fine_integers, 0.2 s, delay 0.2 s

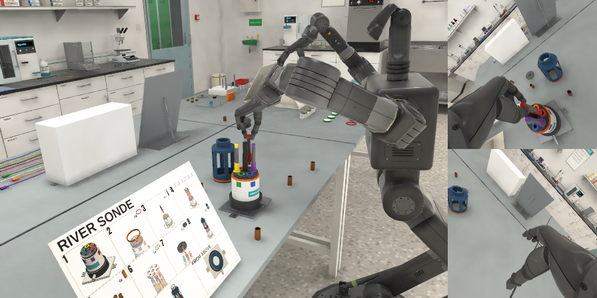R 381 -439 386, 0 0 -100, 100 0 0, 96, tips 15 -12 123, 21 106 124, 4 106 125, -13 107 122, -28 104 102. L 460 105 247, 2 -1 -100, -97 25 -3, 1, tips 15 -36 125, 16 -58 126, 7 -45 65, -10 -42 58, -22 -41 53. Base. Camera 199 1235 626, 28 -90 -34, -96 -28 -3
38133,-43945,38639,-22175,-22218,-23,9600,1497,-1196,12309,2111,10565,12424,396,10618,12530,-1254,10668,12163,-2815,10436,10223,45979,10458,24747,-19105,24738,-305,56,1480,-3583,12451,1568,-5828,12593,686,-4451,6483,-976,-4152,5783,-2168,-4085,5257,0,0,0

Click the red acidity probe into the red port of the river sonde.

38171,-44012,38593,-22179,-22215,-7,9600,1493,-1193,12310,2113,10562,12425,394,10616,12531,-1256,10666,12164,-2816,10434,10224,46000,10417,24194,-19120,24754,-282,0,1681,-4383,12251,1653,-5117,12318,682,-4454,6477,-976,-4252,5683,-2141,-4087,5253,-2,-19,-1
